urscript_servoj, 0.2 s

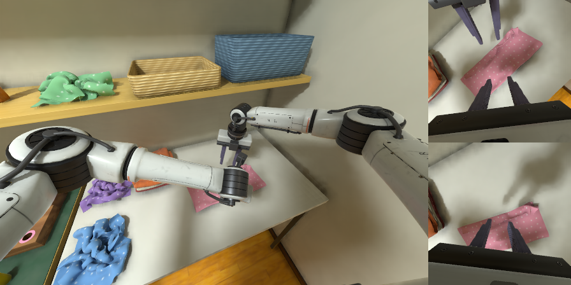R joints 86 30 -100 73 -88 71 63, 576 -172 883, 8 10 -99, -34 -93 -12, 46. L joints 89 -7 -109 94 -121 73 83, 434 -119 882, 45 -9 -89, -44 -89 -13, 46. Torso joints 398. Base. Head -12 40. Camera 153 -17 1376, 75 -16 -64, -21 -98 0
servoj([1.5088, 0.5293, -1.7405, 1.2700, -1.5431, 1.2420, 1.0930]) # right
rq_move(163) # right
servoj([1.5586, -0.1167, -1.9111, 1.6467, -2.1103, 1.2693, 1.4416]) # left
rq_move(164) # left
set_torso([0.398])
set_base([0.000, 0.000, 0.0000])
set_head([-0.2082, 0.6995])

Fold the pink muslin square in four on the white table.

servoj([1.4935, 0.4837, -1.7531, 1.2507, -1.5642, 1.2401, 0.9761]) # right
servoj([1.5155, -0.1761, -1.9187, 1.5529, -2.1579, 1.2717, 1.5246]) # left
